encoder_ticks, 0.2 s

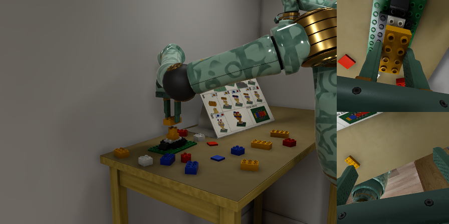R joints 123 49 -91 75 -134 141 152, 543 -361 1134, 0 0 -100, 0 -100 0, 110. L joints 75 38 -57 83 115 -130 9, 570 264 906, 0 0 -100, 96 27 0, 30. Torso joints 276. Base. Camera -269 876 1134, 80 -57 -19, -58 -81 -2
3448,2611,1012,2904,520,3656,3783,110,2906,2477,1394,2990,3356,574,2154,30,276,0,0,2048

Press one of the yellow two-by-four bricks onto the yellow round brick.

3448,2611,1012,2903,520,3656,3783,110,2899,2477,1396,2989,3347,581,2147,21,276,0,0,2048
